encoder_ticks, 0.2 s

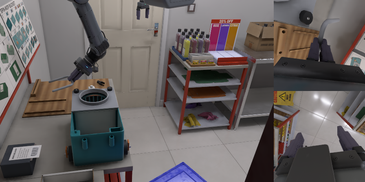R joints 101 49 -118 95 -70 6 135, 502 -329 389, 0 0 -100, 0 -100 0, 94. L joints 18 85 -106 115 40 -72 37, 158 586 228, 24 70 -67, 22 63 75, 10. Torso joints 755. Base. Camera -875 1177 795, 60 -64 -48, -72 -70 4
3200,2606,702,3132,1255,2111,3589,94,2247,3018,846,3355,2507,1232,2474,10,755,0,0,2048

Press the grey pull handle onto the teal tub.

3200,2606,702,3132,1255,2111,3589,94,2217,3049,790,3366,2635,1308,2321,0,755,0,0,2048
